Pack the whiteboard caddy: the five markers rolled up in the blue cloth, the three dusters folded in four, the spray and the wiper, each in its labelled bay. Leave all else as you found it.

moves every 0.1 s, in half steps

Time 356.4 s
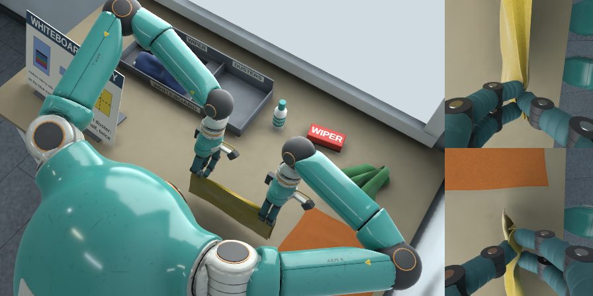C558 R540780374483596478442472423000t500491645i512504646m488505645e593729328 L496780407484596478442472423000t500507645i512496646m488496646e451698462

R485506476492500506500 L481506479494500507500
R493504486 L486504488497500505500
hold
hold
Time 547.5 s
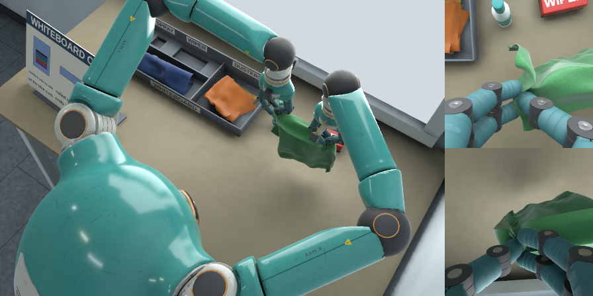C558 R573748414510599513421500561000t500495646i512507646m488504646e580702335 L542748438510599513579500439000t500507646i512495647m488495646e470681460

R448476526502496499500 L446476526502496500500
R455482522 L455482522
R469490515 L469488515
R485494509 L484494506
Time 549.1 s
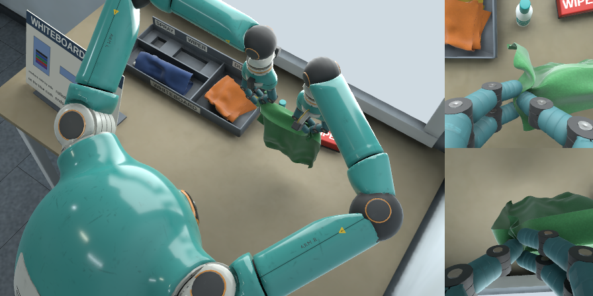C558 R564744419510599514420500560000t500495646i512507646m488504646e577700341 L533744442510598514580500440000t500507646i512495647m488495646e459678464

hold
hold
hold
hold
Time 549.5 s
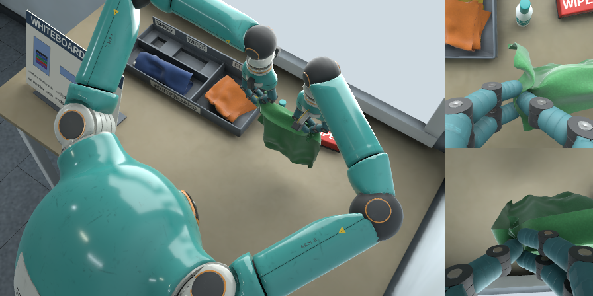C558 R564744419510599514420500560000t500495646i512507646m488504646e577700341 L533744442510598514580500440000t500507646i512495647m488495646e459678464

hold
hold
hold
hold
hold
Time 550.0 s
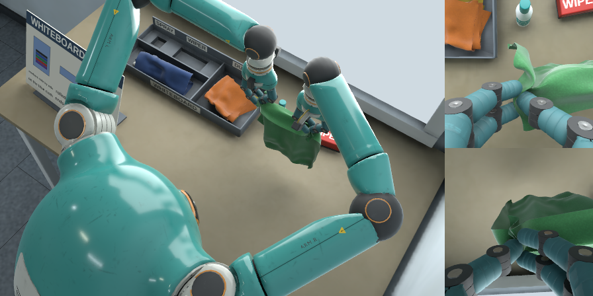C558 R564744419510599514420500560000t500495646i512507647m488504646e577700341 L533744442510598514580500440000t500507646i512495647m488495646e459678464

hold
hold
hold
hold
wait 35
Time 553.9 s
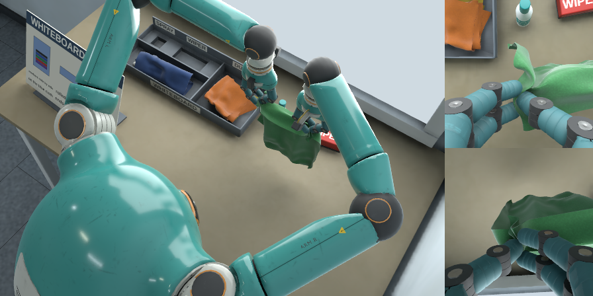C558 R564744419510599514420500560000t500495646i512507647m488504646e577700341 L533744442510598514580500440000t500507646i512495647m488495646e459678464

R508506502 L508506502498500500500
R514512503498500501500 L516512504496500501500
R517520504495500503500 L519520505495500503500
R520522503493500504500 L518522502495500505500
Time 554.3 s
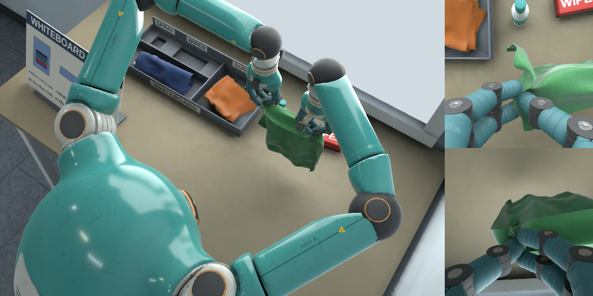C558 R567747419508599511420500560000t500495646i512507647m488504646e577701342 L536747443509599511580500440000t500507646i512495647m488495646e462680464

R513522499492500506500 L513524499492500506500
R503522495492500506500 L503522495490500506500
R493522486490500508500 L491520487490500508500
R483520477488500507500 L482520479490500508500
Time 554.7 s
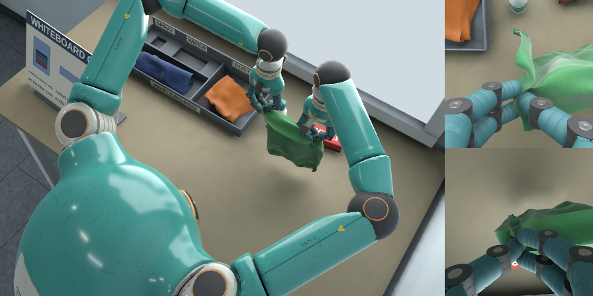C558 R567752417503600504420500560000t500495646i512507647m488504646e577704343 L535752440503600504580500440000t500507646i512495647m488495646e465683465

R476520471488500507500 L476520471487500509500
R475522469487500509500 L473522469487500509500
R475526469489500510500e506508491 L475526469490500508500e500502502
R475530469492500506500 L477530470492498506500e502502500
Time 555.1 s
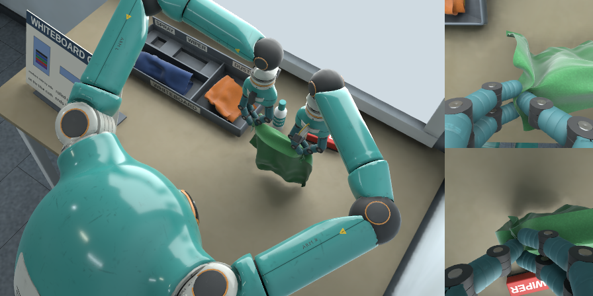C558 R561758410497600496420500560000t500495646i512507647m488504646e578707342 L530757433497600496580500440000t500507646i512495647m488495646e465685466

R477534468492500506500 L475534469492500506500
R475538467490500506500 L471538468490500506500
R472540471492500506500 L470538470490500506500
R471542468492500506500 L473540469492500506500
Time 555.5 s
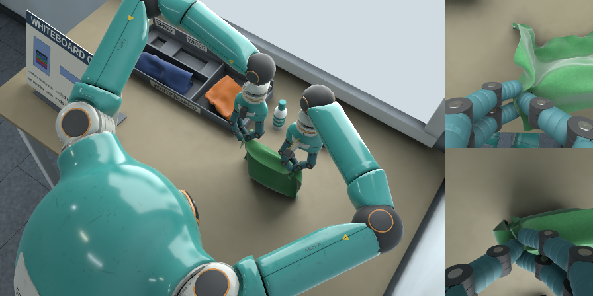C558 R555766403492599490420500559000t500495646i512507647m488504646e580711339 L524766426492599489580500440000t500507646i512495647m488495646e465688467

R473542467492500506500 L473544469492500506500
R475542469492500506500 L473544469492500506500
R473544469493500504500 L471544468493500504500
R473542469495500503500 L471540468495500503500
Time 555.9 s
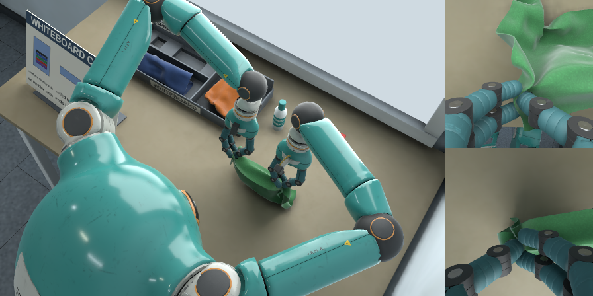C558 R549776396489598484420500559000t500495646i512507647m488503646e582716337 L518776419489598484580500440000t500507646i512495647m488495646e467693469

R473542469e505512487 L471542468
R473542469 L473542469
R473546467 L471546468e516504494
R473546467502500500500 L473546469502500499500e520508493
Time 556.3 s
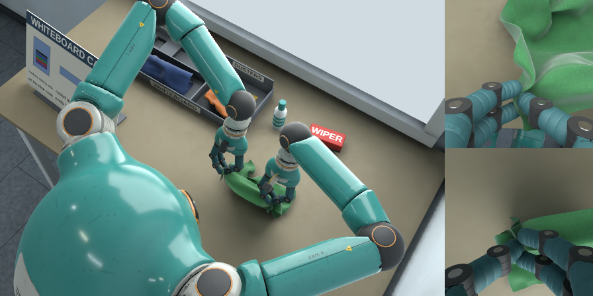C558 R543786389488598484420500559000t500495646i512507647m488503646e583720334 L511786412488598484580500440000t500507646i512495647m488495646e470695468

R473544467502500499500 L473544469e522514493
R475544469 L472542471e523512491
R474542471 L474540471500500498500e525514492
R476540471502500500500 L474540471
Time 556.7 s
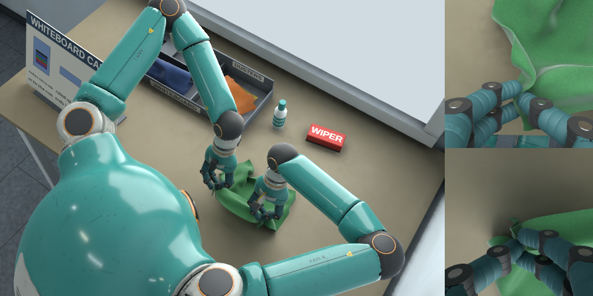C558 R537795382489598485420500559000t500495646i512507647m488503646e584725331 L506795405489598485580500440000t500507646i512495647m488495646e475698466

R478534474504500499500 L476534471502500499500
R478532474 L478532474502500499500
R478528472503500497500 L478528474503500497500
R480526474505500495500 L477526476505500495500
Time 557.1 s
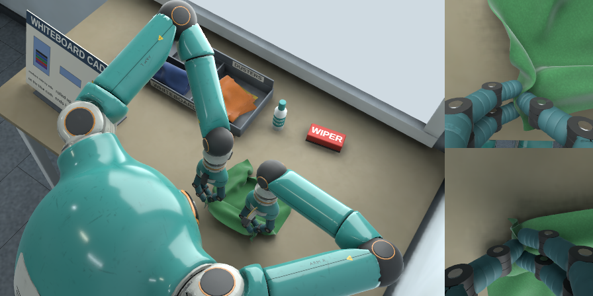C558 R532802376491599488420500559000t500495646i512507647m488503646e585729329 L501802399491599488580500440000t500507646i512495647m488495646e481702463

R481524477507500496500 L479524476505500495500
R483524477505500497500 L481524479505500497500
R486522480505500497500 L484522482505500497500e528510478
R487520485505500497500 L487520485505500495500
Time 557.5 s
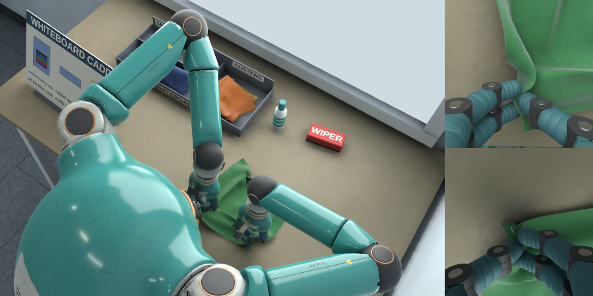C558 R529807372494600492420500559000t500496646i512507647m488503646e585733327 L497807395494599492580500440000t500507646i512495647m488495646e488705459

R490518489503500497500 L492518490505500497500
R494518492503500497500 L494516492502500499500
R497514495 L497512497502500499500
R499508498 L499508498
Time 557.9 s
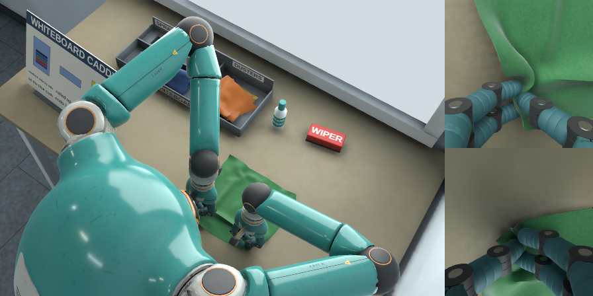C558 R528810370496600494420500559000t500496646i512507647m488503646e584735327 L496810394496600494580500440000t500507646i512495647m488495646e491708457

R500504500 L500504500
L500502500
hold
hold
hold
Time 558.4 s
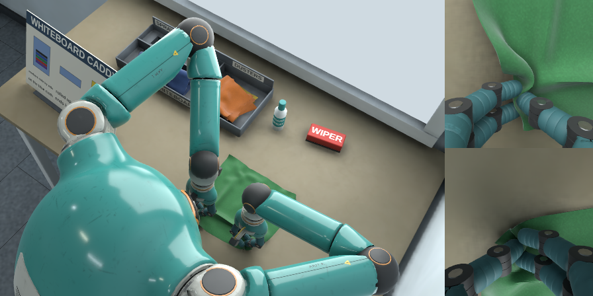C558 R528811370496600494420500559000t500496646i512507647m488503646e584736327 L496811393496600494580500440000t500507646i512495647m488495646e491708456

R500504500505500503500 L500502502499498496500
R502504499510502509500 L500504502496498491500
R502506499510502511500 L498504500495500488500
R500508498508500508500 L498506500494500490500
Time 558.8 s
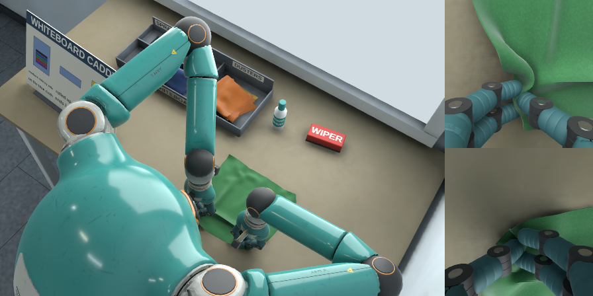C558 R528811370491600499420493560000t500496646i512507647m488503645e585736322 L496811393502600492580494440000t500506646i512495647m488495646e489710459

R500508500507500506500
hold
hold
hold
hold
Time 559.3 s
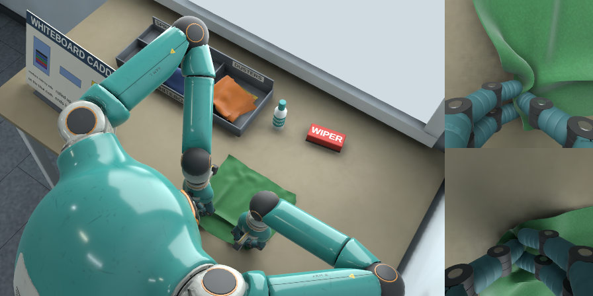C558 R528811370489599502420490560000t500496646i512507647m488503645e586736319 L496811393504600491580492441000t500506646i512495646m488495646e488710460

R503508497t500526484 L498504501500500500500t500473484
R505508495t500517489i500486493m500491494 L495504505t500482489i500512493m500512493
R506508493t500499497i500500498m500505499 L493504504t500499497i500498498m500497498
R508508492t500485500i500510500m500515501 L491504504t500512500i500488500m500487500
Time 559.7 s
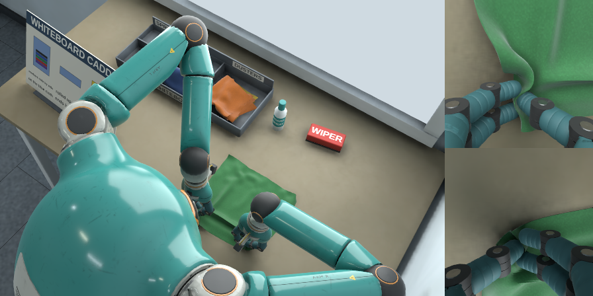C558 R528811369489599502420489560000t500495644i512508645m488506645e586736318 L495811394504599491580491441000t500508645i512494645m488493645e488711461

R508506492t500483501i500512501m500516502 L490504506t500514501i500486501m500486501
R508504494t500482502i500512501m500514502 L492502506t500515501i500485502m500488501
R508504494t500484503i500505501m500505501 L493502504t500506500i500486502m500495500e497498503
R508504492t500486503i500501500 L493502504t500501500i500488502m500498500e498498501
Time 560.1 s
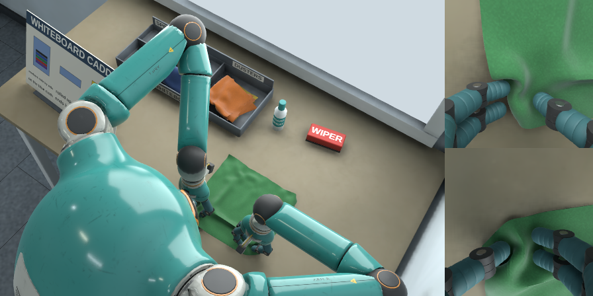C558 R530811368489599502420490560021t500482643i512520647m488520647e586735316 L493811395504600491580491441023t500522646i512483645m488481646e487711461

R508506492t500487503 L493502504i500489502e497498503
R506506493t500497501i500497499m500498499 L493502504i500491503
R506506493t500505500i500494498m500494498 L493502504t500499500
R508506492t500511498i500490497m500491497 L493504502e502492499
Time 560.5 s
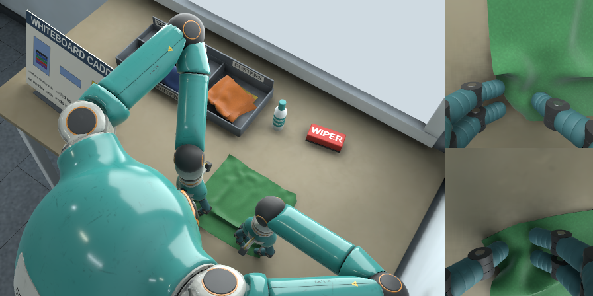C558 R531811366489599502420490560016t500483643i512516646m488517645e586735314 L491811396504600491580491441023t500520646i512479646m488481646e486710462

R506506493t500512496i500490496m500490496 L495506497499500498500i500494503e535442451
R505504495t500507498i500494498m500493498 L493504502498500500500i500494503e554398404
Rt500501501i500498501m500498501 L494504509500500502500t500499499i500494502e534424428
R500500498t500488505i500510504m500509504 Lt500495498i500499500m500503499e511478474
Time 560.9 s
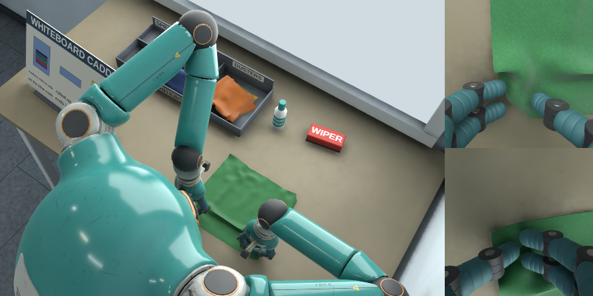C558 R532812365489599502420490560001t500491642i512509644m488510644e587735312 L490811396504599491580491440022t500519645i512480646m488481646e493695449

Lt500493498i500502500m500505499
Rt500488504m500510503 Lt500494498i500502500
Rt500489503m500507501 L500502500t500496499i500501500
Rt500489503 Li500500501
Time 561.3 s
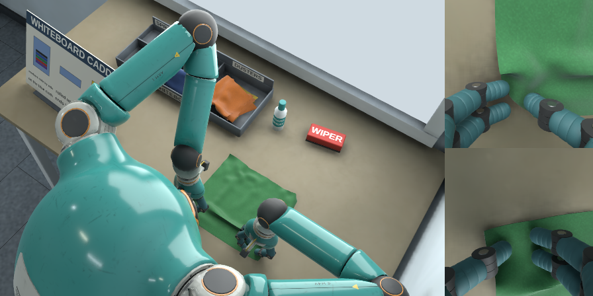C558 R532811366489599503420489560018t500484644i512518647m488520647e587734312 L490811397504599491580491441011t500513643i512483645m488485645e493695448

R502504499t500489504m500501500 Lt500501501i500499501
Rt500489504m500498500 Lm500499500
Lt500502501i500498501m500499501
Rt500485503i500505500m500503500
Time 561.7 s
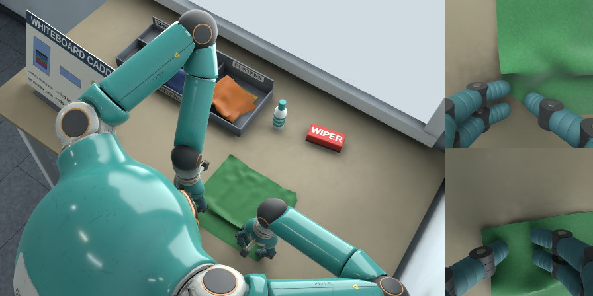C558 R532811366489599503420490559020t500482645i512519647m488519647e587734312 L490811397504599491580491441013t500514644i512484645m488485646e493695448

R502502499498498500500t500481502i500507500m500506500 L502496499500496502500t500504501i500496501m500497501
R502494499496496499500t500480502 L504490499501494502500t500509501i500493501m500493500e502480484
R502486500496492499500t500484501i500504500 L506482501501492504500t500512501i500491501m500490500e500462475
R501478504497490497500t500495500 L503476503501490506500e493458480
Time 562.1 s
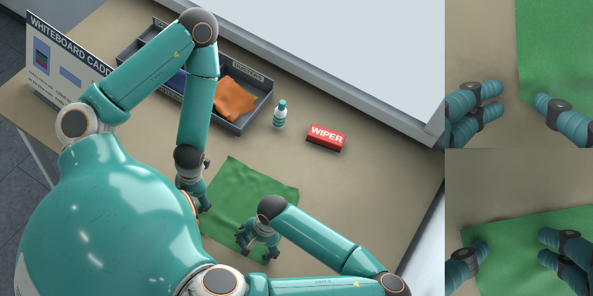C558 R532808366490600500418492556046t500462647i512525647m488525647e587733313 L491808397502600491583493445030t500524645i512477646m488477646e493691445

R502474507497486497500t500507499 L505474503501486504500e489460485
R502480507497480497500t500510499 L505480505501482504500
R506478508499474498500t500509499 L507478506501474504500
R506478508500468500500 L506478508501468504500
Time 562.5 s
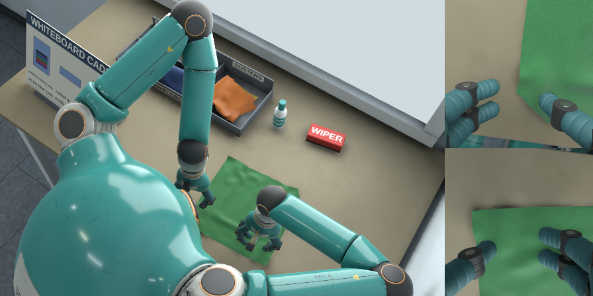C558 R533803367492600497409494542037t500471646i512526647m488525647e587729316 L492803398500600492591497459036t500527645i512474646m488474646e491683443

R508478510502464500500 L508478510503466503500e477486517
R510476511502464499500 L509478513503464503500e473494526
R511478513500466498500e499478512 L509480513501464504500
R513478515500464500500e500476508 L511480515501464504500
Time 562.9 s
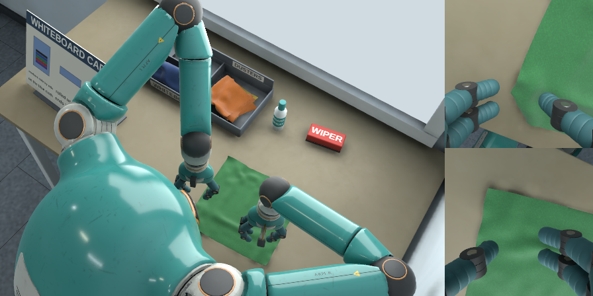C558 R535798370494600496401495515036t500472646i512526647m488525647e587724318 L494798401499600493599500486036t500527645i512474646m488474646e485681448

R513480514500464500500e499480506 L513480515503466503500e476496523
R513482514502466500500 L511482515503466503500e473506533
R513484515502464500500 L510484517503464505500e475500527
R513486514500464498500 L510486517503464505500e480492516
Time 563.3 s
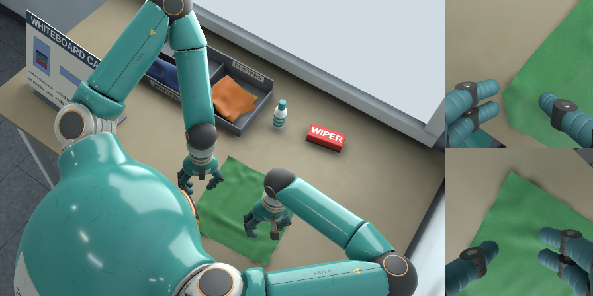C558 R538794373495600496401494487036t500472646i512526647m488525647e586721319 L496794404498600495599503513036t500527645i512474646m488474646e479680453

R513486514500466498500 L513486515503466503500e486490505
R513488515502464500500 L511488515501466502500e487492503
R511492513502464500500 L509492515501466502500
R511494513502466499500 L509494515503464503500
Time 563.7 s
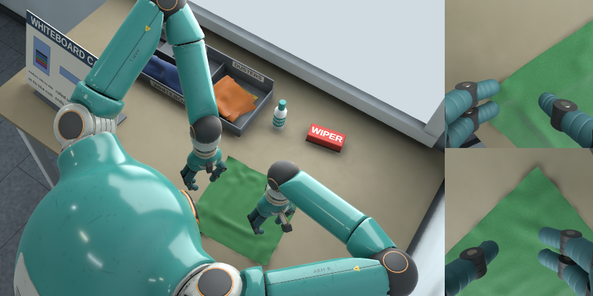C558 R541792376497600496408495461036t500472646i512526647m488525647e586719320 L498792408497600496592504539036t500527645i512474646m488474646e476678454

R511494513502464499500 L509494515504464501500e489506512
R510496511502464499500 L507496512504466499500e486512523
R508496510502464499500 L507498512502466499500
R509496513504466499500 L509498513502466499500
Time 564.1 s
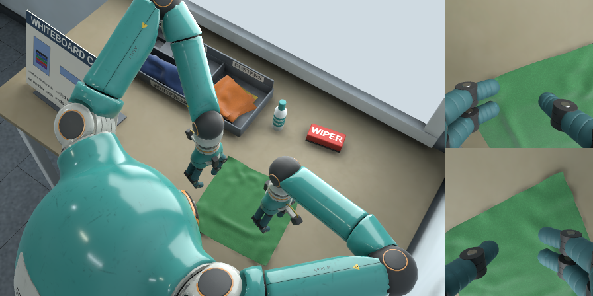C558 R543791379499600498422498437036t500472646i512526647m488525647e586718321 L500791411499600497578503562036t500527645i512474646m488474646e474680457

R510498511504466499500 L507498512504464499500
R510498509502466499500 L507498512504466499500
R506500508502472499500 L506498510502472499500
R504500507502480499500 L504500507502480499500
